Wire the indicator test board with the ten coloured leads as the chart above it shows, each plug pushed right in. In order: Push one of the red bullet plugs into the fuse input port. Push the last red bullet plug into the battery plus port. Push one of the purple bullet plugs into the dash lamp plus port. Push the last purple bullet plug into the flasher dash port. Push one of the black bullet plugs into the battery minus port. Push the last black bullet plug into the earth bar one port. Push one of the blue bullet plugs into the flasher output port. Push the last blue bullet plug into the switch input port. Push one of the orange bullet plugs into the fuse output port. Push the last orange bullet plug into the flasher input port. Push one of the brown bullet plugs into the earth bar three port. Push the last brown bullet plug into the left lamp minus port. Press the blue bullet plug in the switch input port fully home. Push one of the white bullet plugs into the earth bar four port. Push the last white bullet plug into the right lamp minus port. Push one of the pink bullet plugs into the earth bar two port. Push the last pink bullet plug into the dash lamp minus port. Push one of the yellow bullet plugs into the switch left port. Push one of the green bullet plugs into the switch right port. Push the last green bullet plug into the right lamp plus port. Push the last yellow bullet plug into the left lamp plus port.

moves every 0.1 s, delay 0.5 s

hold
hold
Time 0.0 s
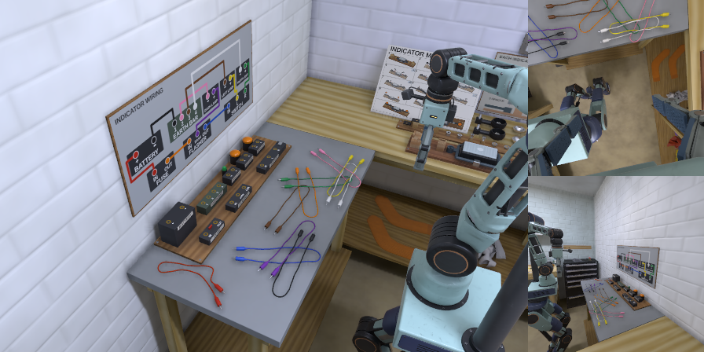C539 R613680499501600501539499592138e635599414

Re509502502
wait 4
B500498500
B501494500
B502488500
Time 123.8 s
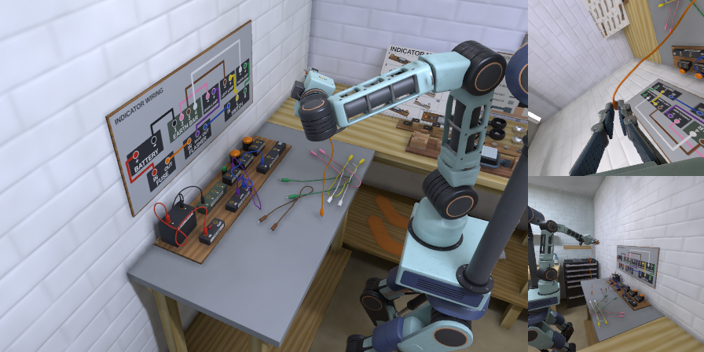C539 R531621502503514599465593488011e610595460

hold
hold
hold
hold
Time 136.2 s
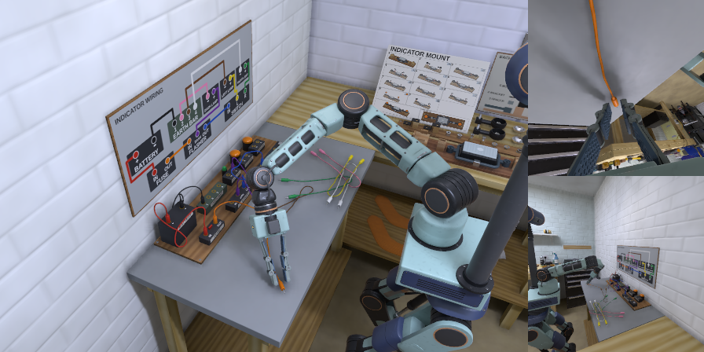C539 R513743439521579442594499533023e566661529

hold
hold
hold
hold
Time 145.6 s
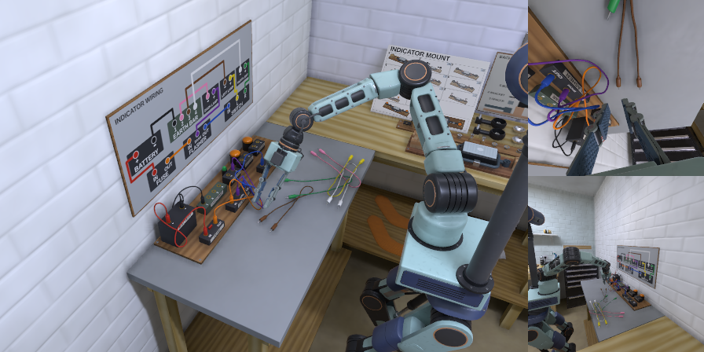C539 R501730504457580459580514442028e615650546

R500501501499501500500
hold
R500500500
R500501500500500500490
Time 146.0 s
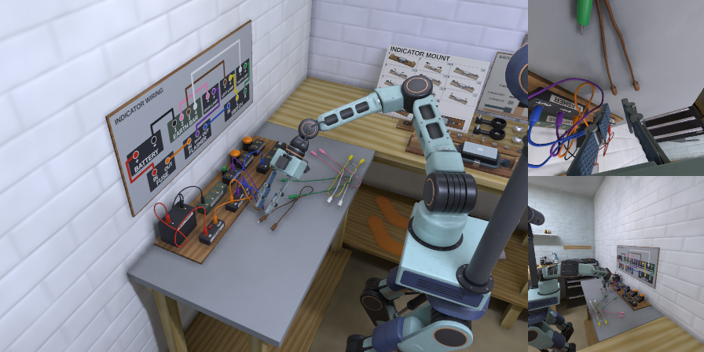C539 R502736505450569448573501432028e621663551

R501508499499499500500
R501516499
R501517500
R500514500
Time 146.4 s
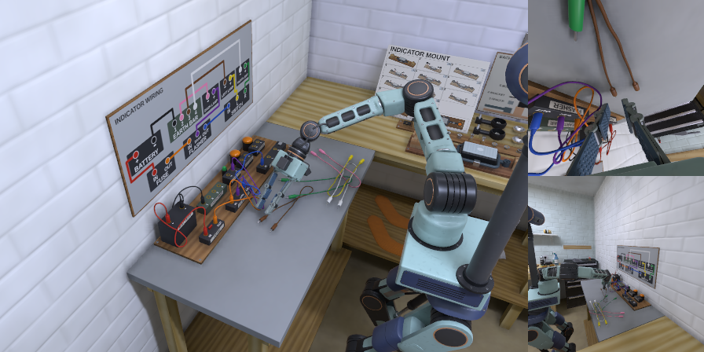C539 R503736505450568447572500431028e622663551

R500509500
R500506500
R500503499
hold
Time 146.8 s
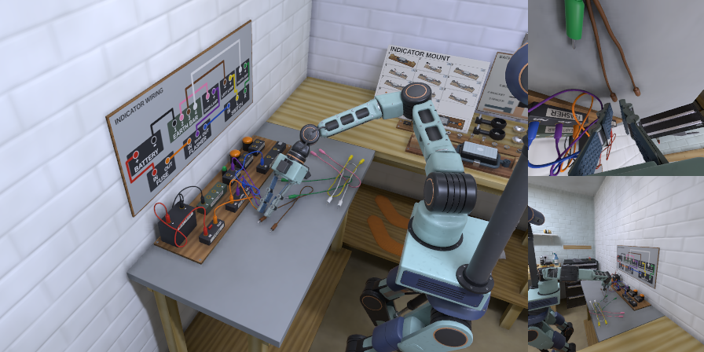C539 R503742505450568446573499432018e621667552

hold
R500501500500500500482
hold
hold
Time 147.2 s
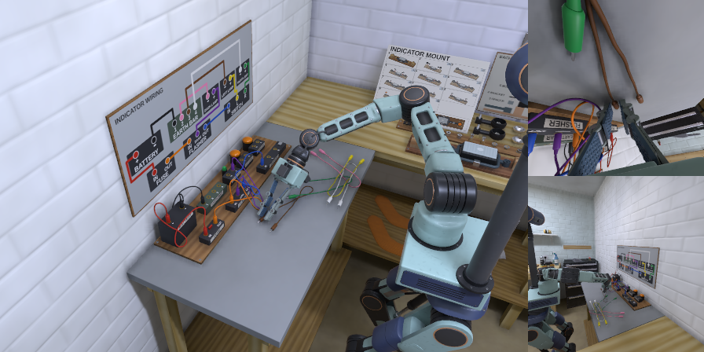C539 R503744505450568446573500431018e621669552

hold
hold
hold
hold
hold
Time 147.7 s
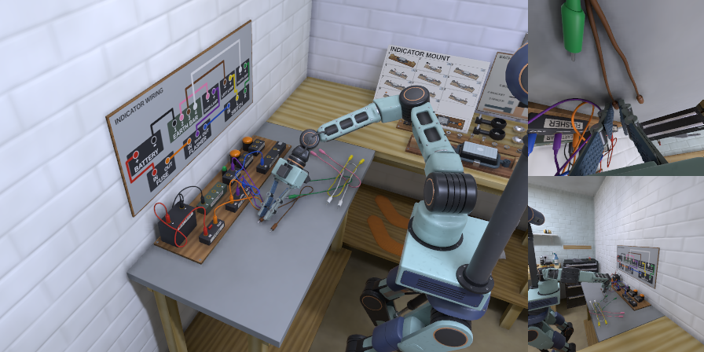C539 R503744505450568446573500431011e621669552

R499496497
R497492493501499500500
R492485485506496499500
R488482477511493499500
R484484469514492499500
R482489464515491499500
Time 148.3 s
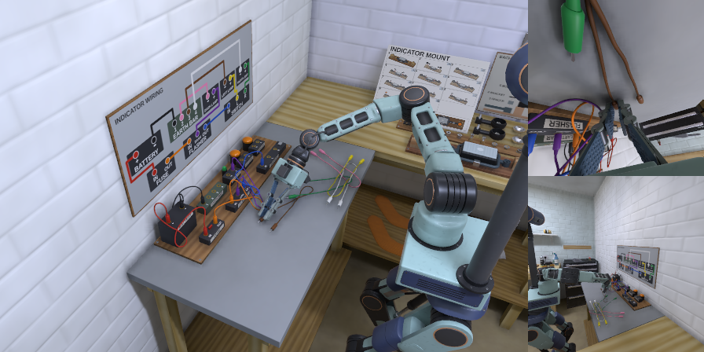C539 R503744505450568446573500431011e621669552

R480494462516490499500e452456470
R480496461516490499500e451459464
R480491463516490499500e455463461
R479484469516490499500
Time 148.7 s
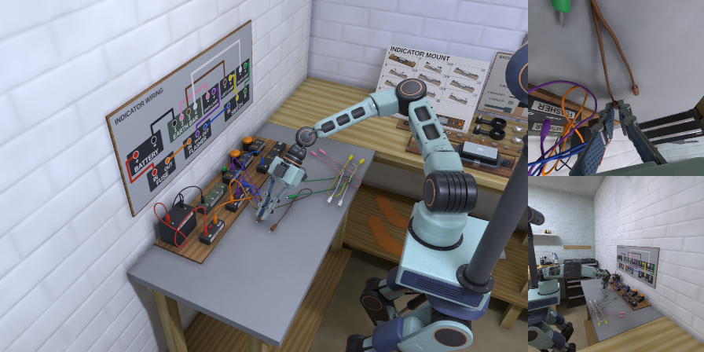C539 R498738495455575452579508439011e610655547

R480475479516490499500
R483467489515490499500
R487462499516490499500
R490462507516491498500
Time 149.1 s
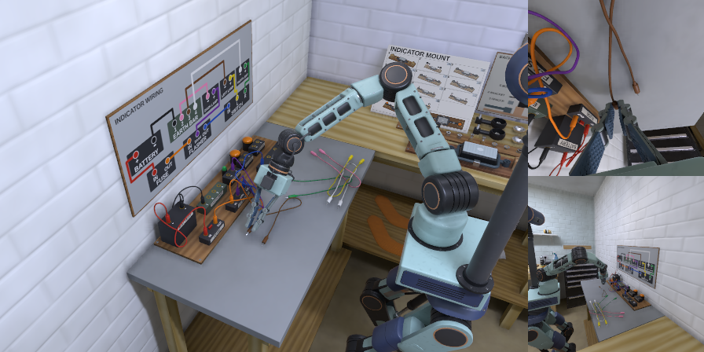C539 R490735478463586465587519454011e590638533

R490463513516490498500
R489468518516490499500
R487474525516490499500
R486480530516490499500
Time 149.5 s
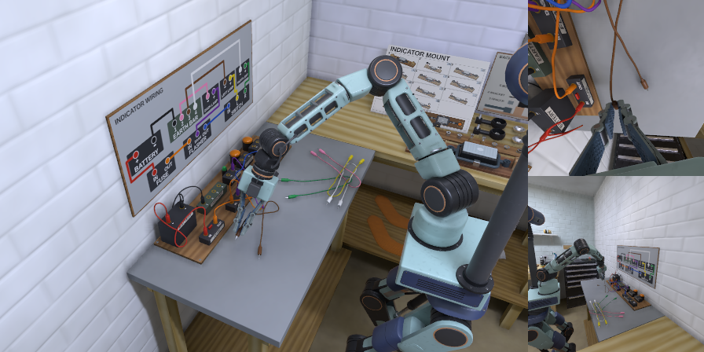C539 R483724472468592479592526471011e581628519

R485490534516490499500
R484497535517490499500
R484504536516490499500
R485507536516490499500
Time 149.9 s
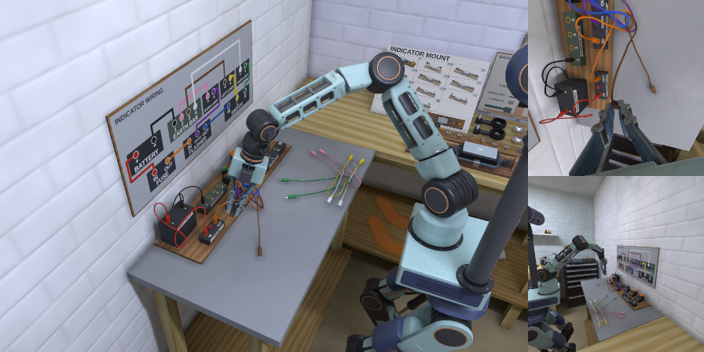C539 R478708480471596500596529494011e578624512

R485509537517490499500
R485509536517490499500
R486512536517490499500
R487517535516490499500
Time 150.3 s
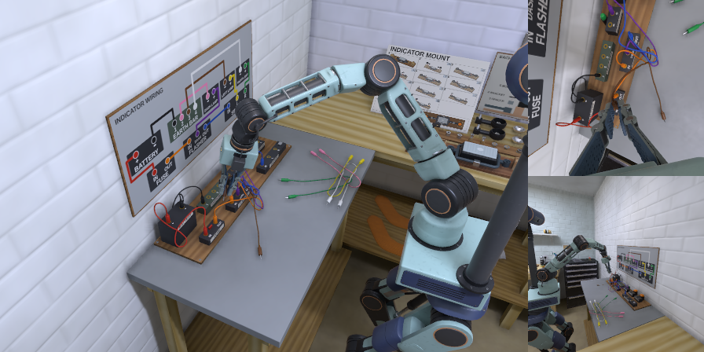C539 R471705495472594518596525515011e573625509

R488524530516490499500
R490530525516490499500
R494532516517490499500
R498529508515490499500
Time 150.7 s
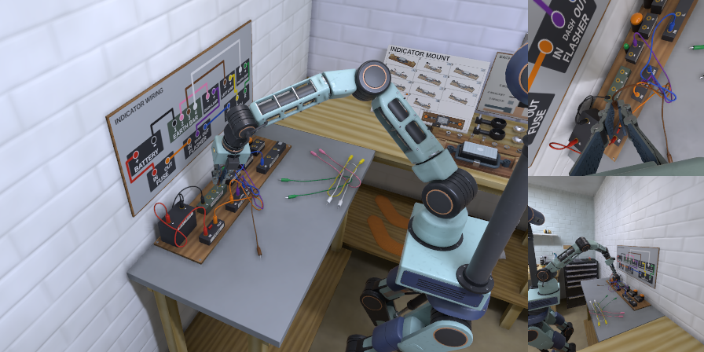C539 R465709509470589534593519533011e568629508

R500522503509494500500
R500513501503498500500
R501506501
R500502500
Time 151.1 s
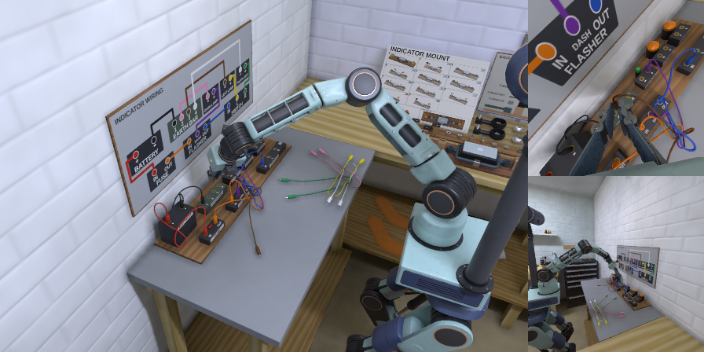C539 R460721522465578552586505551011e563634507

hold
hold
hold
hold
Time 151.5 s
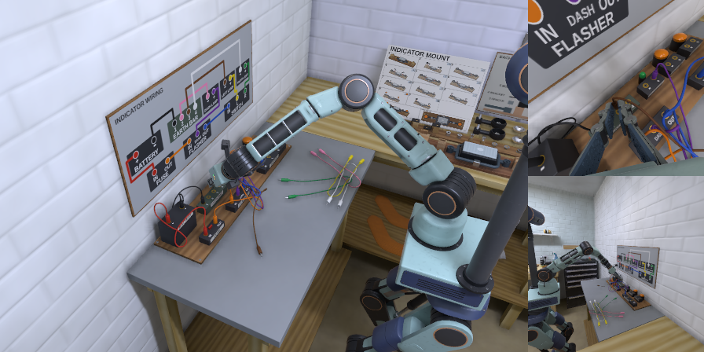C539 R459727523462573556583501556011e561635506

hold
hold
hold
hold
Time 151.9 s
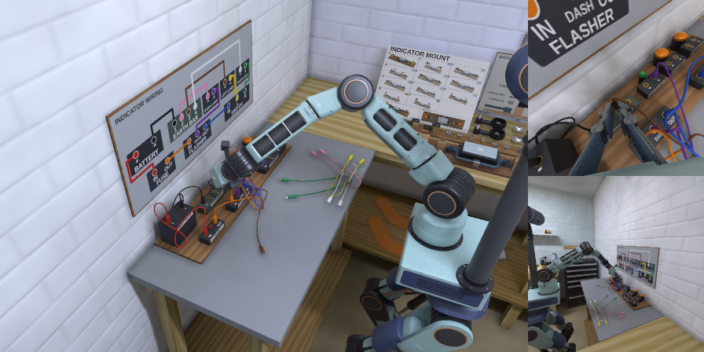C539 R459728523462574556583501556011e561636506

hold
hold
hold
R501502499
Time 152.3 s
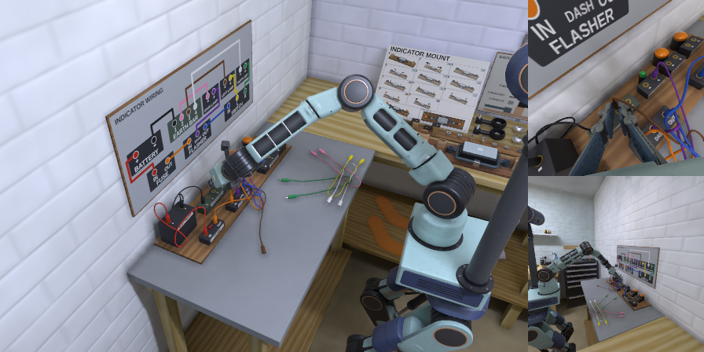C539 R459728523462574556583501556011e561636506

R501505498501500500500
R500506498
R500506499
R501506501
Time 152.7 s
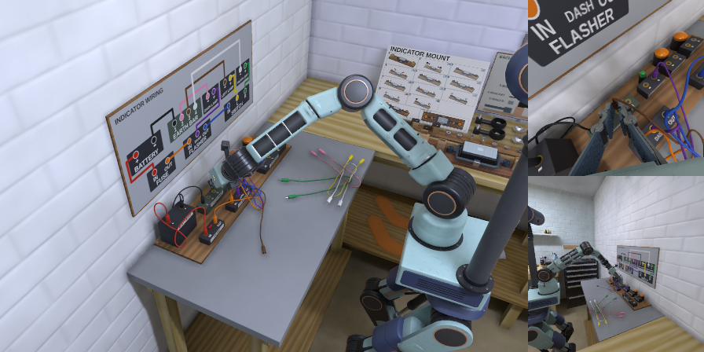C539 R459728523462574556583501556011e561635506

R501507501
R500511499499500499500
R501516498498500498500
R501518496497500498500
